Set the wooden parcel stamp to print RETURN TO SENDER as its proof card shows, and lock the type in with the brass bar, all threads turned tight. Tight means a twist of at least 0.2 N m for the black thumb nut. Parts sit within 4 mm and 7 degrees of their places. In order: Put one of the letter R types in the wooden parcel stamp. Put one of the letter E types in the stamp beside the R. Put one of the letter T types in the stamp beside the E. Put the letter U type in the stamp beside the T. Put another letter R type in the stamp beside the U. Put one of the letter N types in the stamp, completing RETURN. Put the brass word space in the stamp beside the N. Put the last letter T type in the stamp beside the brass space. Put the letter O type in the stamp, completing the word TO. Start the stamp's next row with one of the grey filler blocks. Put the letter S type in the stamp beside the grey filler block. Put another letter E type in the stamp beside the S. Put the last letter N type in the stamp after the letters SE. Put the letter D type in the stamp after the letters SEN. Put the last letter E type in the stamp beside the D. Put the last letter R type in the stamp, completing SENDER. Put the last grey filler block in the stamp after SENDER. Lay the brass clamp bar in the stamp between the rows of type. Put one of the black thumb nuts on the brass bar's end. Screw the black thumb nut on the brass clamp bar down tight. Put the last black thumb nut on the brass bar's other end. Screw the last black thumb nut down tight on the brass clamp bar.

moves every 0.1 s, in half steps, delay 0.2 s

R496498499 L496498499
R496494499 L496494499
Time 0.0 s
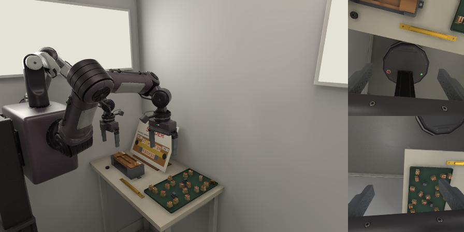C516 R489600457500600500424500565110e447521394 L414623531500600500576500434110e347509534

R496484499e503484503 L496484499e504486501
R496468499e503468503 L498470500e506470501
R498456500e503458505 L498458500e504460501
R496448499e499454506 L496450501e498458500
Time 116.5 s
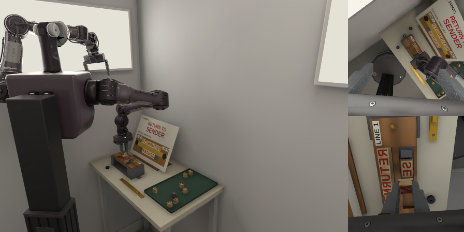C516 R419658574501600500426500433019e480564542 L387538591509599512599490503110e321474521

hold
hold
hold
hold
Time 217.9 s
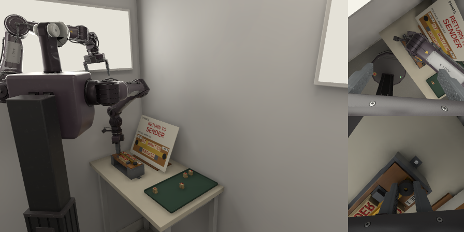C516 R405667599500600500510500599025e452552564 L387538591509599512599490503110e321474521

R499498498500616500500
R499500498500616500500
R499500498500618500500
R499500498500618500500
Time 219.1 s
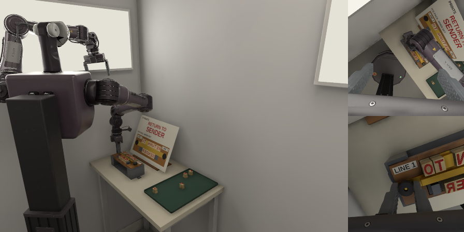C516 R405667599500600500534500406025e458572556 L387538591509599512599490503110e321474522

R497500497500616500500e496502501
R497500497500616500500e495498503
R499500498500616500500e496502501
R499500498500616500500e495500503
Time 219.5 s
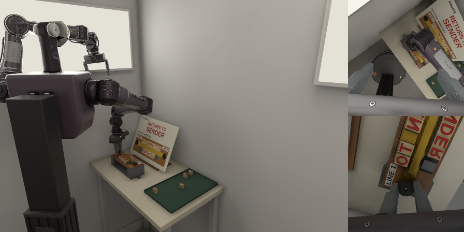C516 R405667599500600500439500421025e458575555 L387538591509599512599490503110e321474522

R499500498500616500500
R499500498500608500500e495500503
R499500498500566500500
R499500498500524500500
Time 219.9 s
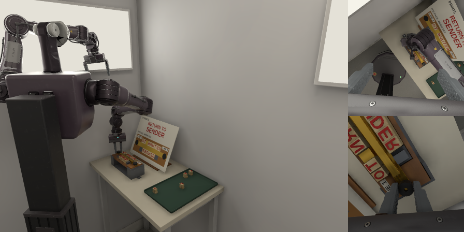C516 R405667599500600500401500486025e458576554 L387538591509599512599490503110e321474522

hold
hold
R499500498500498500510
R499500498500498500506
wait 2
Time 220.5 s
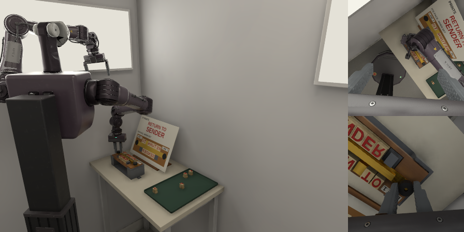C516 R405667599500600500400500506025e458575555 L387538591509599512599490503110e321474522

R499498498500492500500
R499498498500450500500
R498498500500406500500
R498496500500388500500e494472515
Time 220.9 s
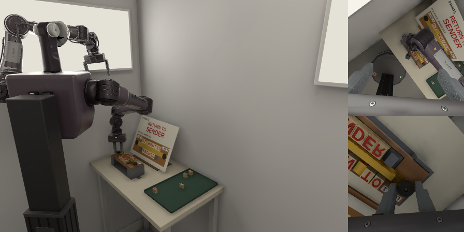C516 R405667599500600500400500503031e458575555 L387538591509599512599490503110e321474522

R496496499502384500500
R499498498500384500500
R501498496500384500500e490472514
R499498498500384500500
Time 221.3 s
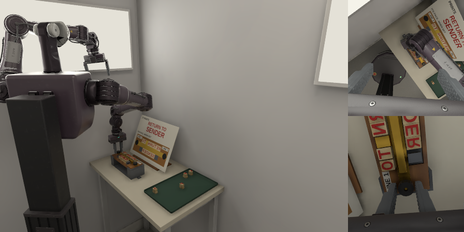C516 R404667599500600500428500431031e458570557 L387538591509599512599490503110e321474521

R499498498500384500500
R499498498500384500500
R498498500502384500500e486468515
R498498500500384500500
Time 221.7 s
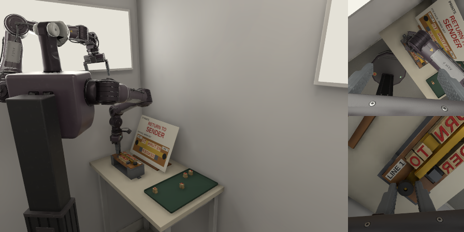C516 R405667599500600500509500400031e457564559 L387538591509599512599490503110e321474522

R499496498500384500500
R499498498500384500500
R499498498500384500500
R500498498500384500500e476468513
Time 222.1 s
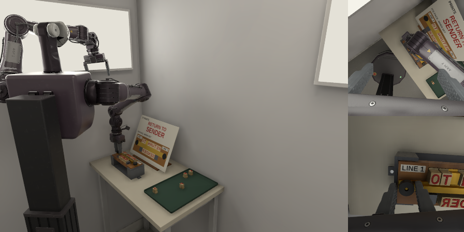C516 R405667599500600500589500455031e453555563 L387538591509599512599490503110e321474521

R499498498500384500500
R499498498500384500500e480478507
R499498498500384500500e491494502
R500498498500384500500e498502500
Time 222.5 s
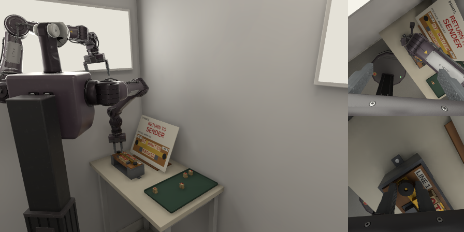C516 R405667599500600500595500531031e450550564 L387538591509599512599490503110e321474521

R500500498500384500500e496502501
R500498500500384500500e494496501
R499498498500384500500e498502500
R497498497500384500500
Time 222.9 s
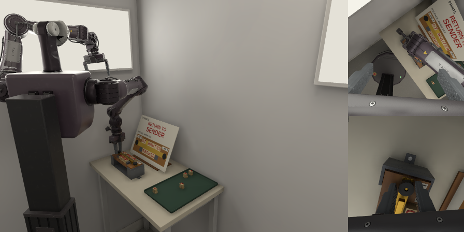C516 R405667599500600500535500594031e449548565 L387538591509599512599490503110e320473522

R499498498500392500488
R499498498500434500500
R499498498500478500500
hold
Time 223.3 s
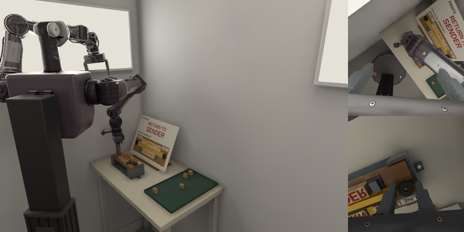C516 R405667599500600500446500584031e447545566 L387538591509599512599490503110e321473522

hold
hold
R499498498500510500500
R499498498500550500490e520534495
R499498498500594500500
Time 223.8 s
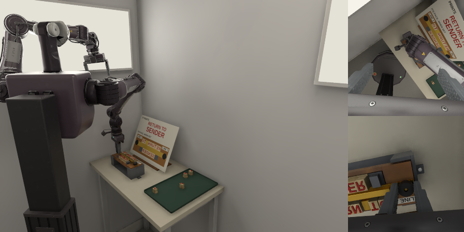C516 R405667599500600500443500582025e446545566 L387538591509599512599490503110e321473522

R500498498500612500500
R500498498500616500500
R499498498500616500500
R499498496500616500500
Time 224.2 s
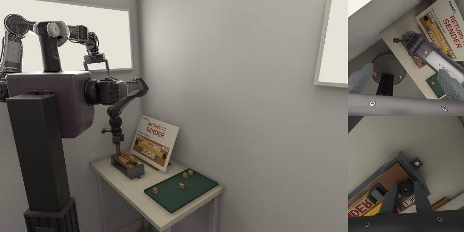C516 R404667599500600500510500600025e453554563 L387538591509599512599490503110e320473522

R499498496502616500500
R499498498502616500500
R499498498500616500500
R499498498500616500500
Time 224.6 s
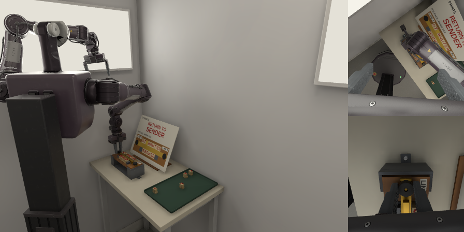C516 R405667599500600500584500554025e456561560 L387538591509599512599490503110e320473522

R499498498500616500500e501522494
R499498498500616500500
R499498498500616500500
R499498498500616500500
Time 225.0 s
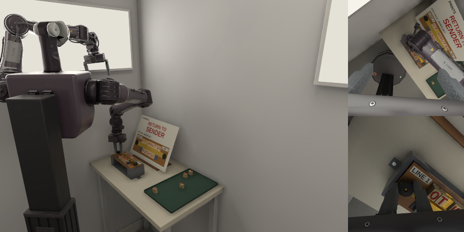C516 R405667599500600500598500479025e457566559 L387538591509599512599490503110e321474522

R497500497500616498500
R497500497500616498500e493520494
R497500497500616500500
R497500497500616500500
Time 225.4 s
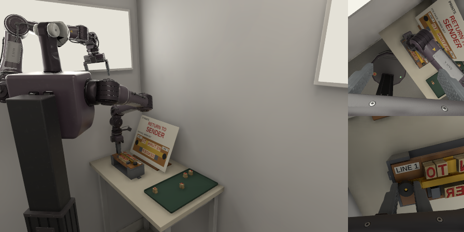C516 R405667599500600500535500406025e458573556 L388538591509599512599490503110e321474522

R496500499500616500500e495514497
R496500499500616500500e495498503
R496500499500616500500e495496505
R498500500500618500500e495500503
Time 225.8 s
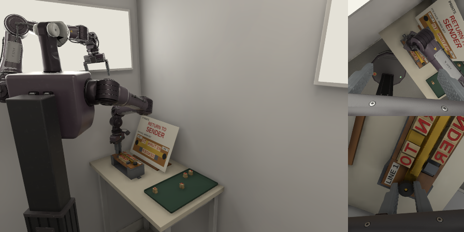C516 R405667599500600500448500414025e458575554 L388538591509599512599490503110e321474522

R498500500500618500500e496502501
R498500500500608500500e496502501
R498500500500566500500
hold
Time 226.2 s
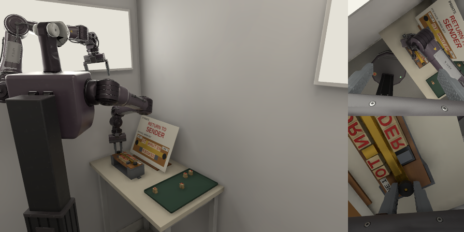C516 R405667599500600500401500486025e458575554 L387538591509599512599490503110e321474522

hold
R498500500500500500500
hold
R498500500500500500510
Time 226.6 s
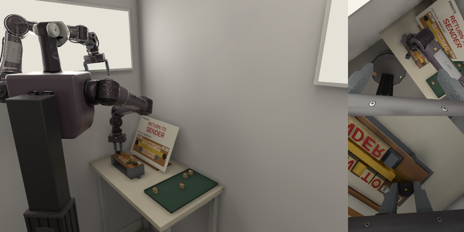C516 R405667599500600500400500506025e458576554 L387538591509599512599490503110e321474522

R498500500500498500506
hold
hold
hold
hold
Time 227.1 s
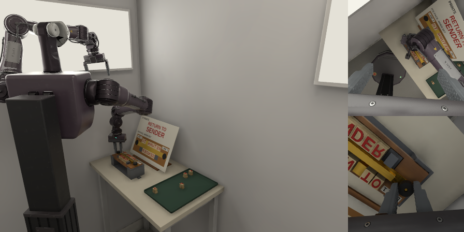C516 R405668599500600500400500506034e458576554 L387538591509599512599490503110e321474522

R499496498500492498500
R499496498502450499500
R499498498500406500500
R499498498500388500500e497472514
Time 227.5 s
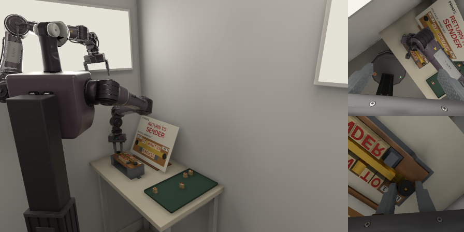C516 R405668599500600500400500503031e458576554 L387538591509599512599490503110e321474522

R499498498500384500500
R500498498500384500500
R499498498500384500500
R499498498500384500500e490468516
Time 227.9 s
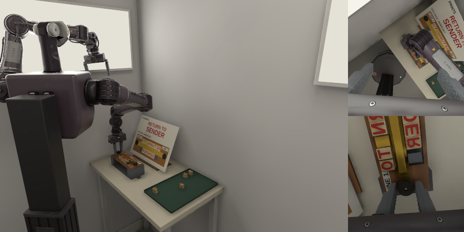C516 R405668599500600500436500423031e458569557 L387538591509599512599490503110e321474522

R499498498500384500500
R499496498500384500500
R499498498500384500500
R498498500500384500500
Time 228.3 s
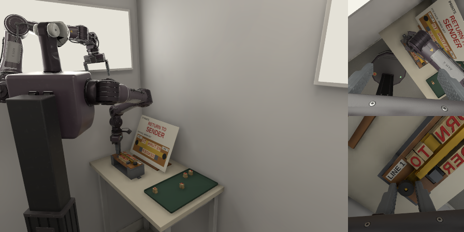C516 R405667599500600500520500402031e457563560 L387538591509599512599490503110e321474522

R499498498500384498500e483470512
R499498498500384500500
R499498498500384500500e481464512
R499498498500384500500
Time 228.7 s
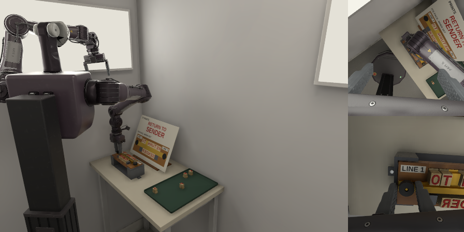C516 R405667599500600500583500445031e455558562 L387538591509599512599490503110e321474522

R499496498500384500500
R499498498500384500500
R498498500500384500500e484486504
R500498498500384500500e496498501 Le505502503
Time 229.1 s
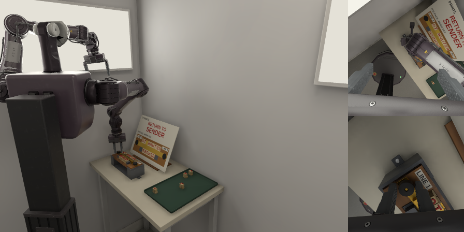C516 R405667599500600500591500541031e449549565 L387538591509599512599490503110e321474522

R500498498500384500500e500504500
R499498498500384500500e498506501
R499496498500384500500e498504501
R499500498500384500500e493500502
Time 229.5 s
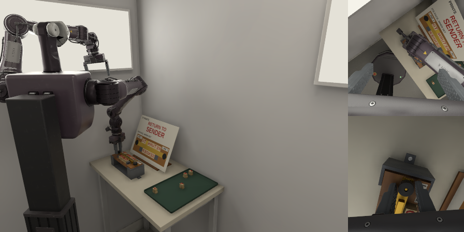C516 R405667599500600500535500594031e449548565 L387538591509599512599490503110e321474521

R499500498500392500488
R499496498500432500500
R499496498
hold
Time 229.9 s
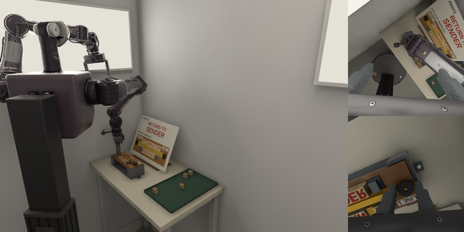C516 R405667599500600500452500587031e448547565 L387538591509599512599490503110e321474521

R500500498500500500500
hold
R500500498500508500500
R499500498500550500492
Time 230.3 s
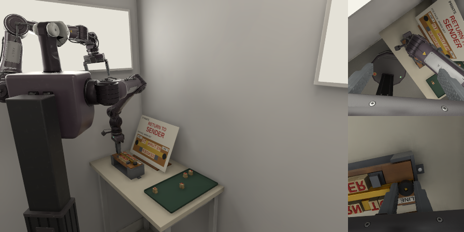C516 R405667599500600500443500582025e448546565 L387538591509599512599490503110e321474521

R499500498500594500500
R499500498500614500500
R499500498500618500500
R499500498500616500500
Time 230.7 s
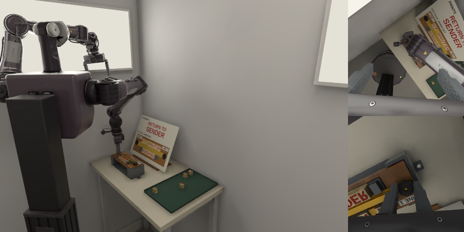C516 R404667599500600500476500597024e450549564 L387538591509599512599490503110e321474521

R499500498500616500500
R499500498500618500500
R499500498502616500500
R499500498502616500500
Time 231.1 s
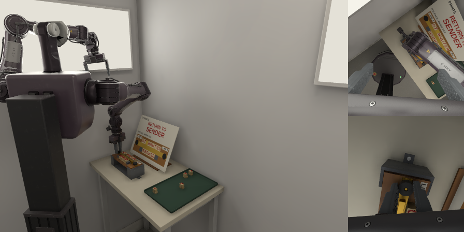C516 R405667599500600500561500579024e454557562 L387538591509599512599490503110e321474521

R499500498500618500500e504528491
R499500496500616500500
R499500496500616500500
R499500498500616500500
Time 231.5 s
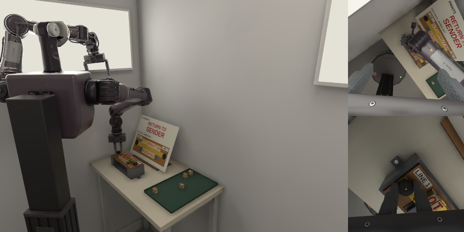C516 R405667599500600500600500501024e457564559 L387538591509599512599490503110e321474521

R499500498500616500500
R499500498500616500500
R497500497500616500500e496522493
R497500497500616500500
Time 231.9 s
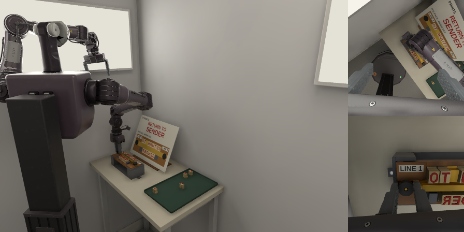C516 R405667599500600500563500423024e458570557 L387538591509599512599490503110e321474521

R497500497500616500500
R497500497500616500500e497510497
R499500498502616500500e497498503
R498500500502616500500e495500503
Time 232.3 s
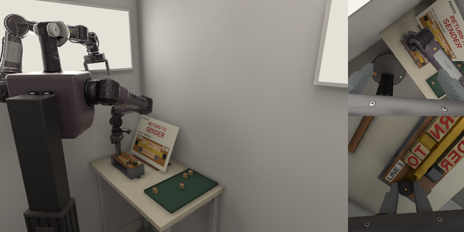C516 R405667599500600500468500405024e458575554 L387538591509599512599490503110e321474521

R498500500500616500500e495500503
R498500500500616500500e496502501
R498500500500608500500
R498500500500568500500
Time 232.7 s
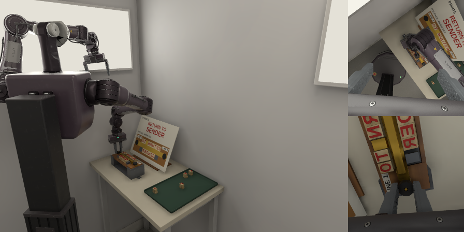C516 R405667599500600500406500465024e458575554 L387538591509599512599490503110e321474521

hold
hold
hold
R498500500500500500510
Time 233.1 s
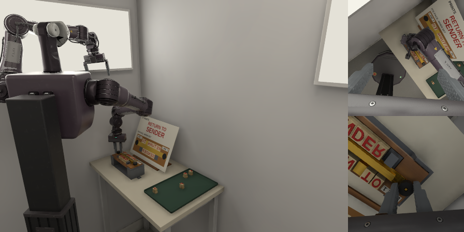C516 R405667599500600500400500506024e458577553 L387538591509599512599490503110e321474521

R498500500500500500506
hold
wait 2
R499500498
R499498498502472500500
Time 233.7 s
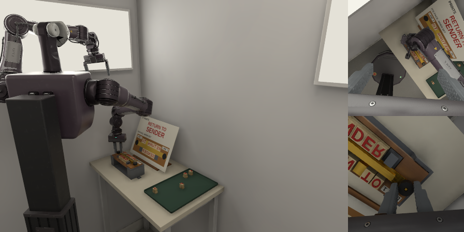C516 R405667599500600500400500506030e458577554 L387538591509599512599490503110e321474521

R499498496502426500500
R499496498500394500500e494472517
R499498498500384498500
R498498500500384500500
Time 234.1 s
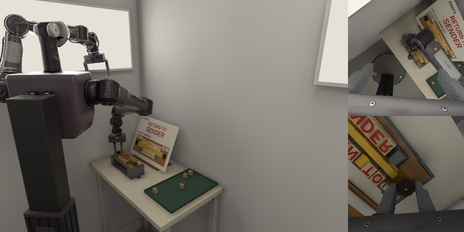C516 R405668599500600500405500469030e458574555 L387538591509599512599490503110e321474521

R499498498500384500500
R498496500500384500500
R499498498500384500500e490468516
R499498498500384500500
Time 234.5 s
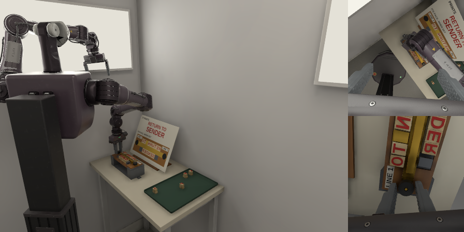C516 R405668599500600500455500411030e458570557 L387538591509599512599490503110e321474521

R499498498500384500500
R499498498500384500500
R499498498502384500500
R499498498502384500500e484466515
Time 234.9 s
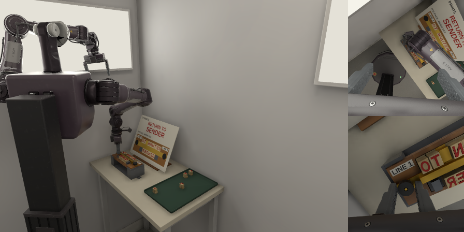C516 R405668599500600500551500414030e456562560 L387538591509599512599490503110e321474521

R499498498500384500500
R498496500500384500500
R499498498500384500500
R499498498500384500500
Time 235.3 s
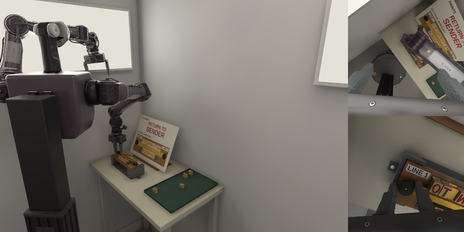C516 R404667599500600500599500487030e453555563 L387538591509599512599490503110e321474521

R499498498500384500500
R500498498500384500500
R499498498500384500500e489492503
R499496498500384500500e500504498
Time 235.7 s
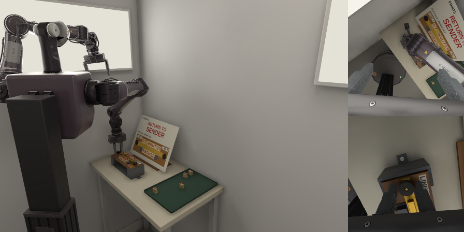C516 R405667599500600500580500561030e450550564 L387538591509599512599490503110e321474521

R500498498500384500500e500504498
R500500498500384500500e493500502
R499498498500384500500
R496496499500410500488
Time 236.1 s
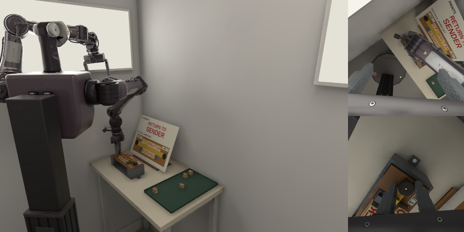C516 R405667599500600500502500600030e449548565 L387538591509599512599490503110e321474521

R498498500500458500500
hold
hold
hold
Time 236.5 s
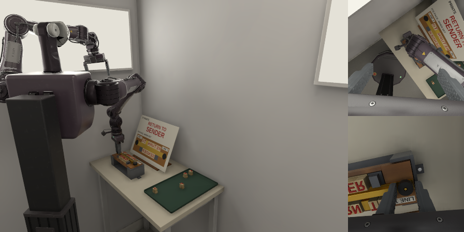C516 R404667599500600500442500582030e447545565 L387538591509599512599490503110e321474521

hold
R499498498500528500500e509516496
R499498498500574500491e527544492
R499498498500606500500
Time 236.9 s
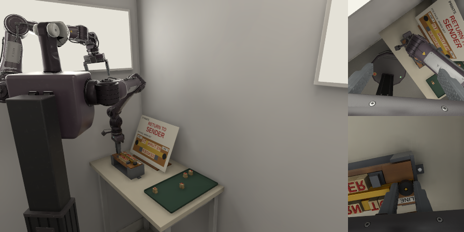C516 R404667599500600500445500584024e448546565 L387538591509599512599490503110e321474521

R500498498500616500500
R500498498500616500500
R499498496500616500500
R499498496500616500500
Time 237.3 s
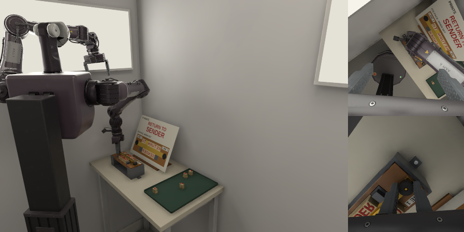C516 R405667599500600500521500598024e454555563 L387538591509599512599490503110e321474521

R499498498500616500500
R499498498500616500500
R499498498500616500500
R499498498500616500500e502522492
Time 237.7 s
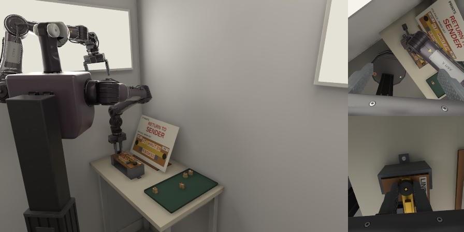C516 R405667599500600500584500554024e456561561 L387538591509599512599490503110e321474521

R499498498500616500500
R499498498500616500500e499520494
R499498498500616500500
R497498497500616500500
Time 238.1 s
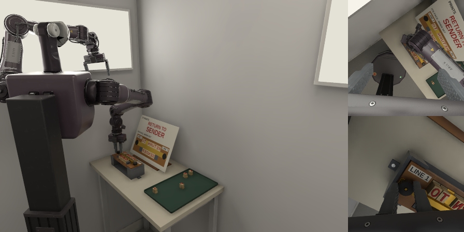C516 R405667599500600500595500468024e458567558 L387538591509599512599490503110e321474521

R497498497500616498500
R497498497500618500500
R497498497500616500500
R499498498500616500500e495512497
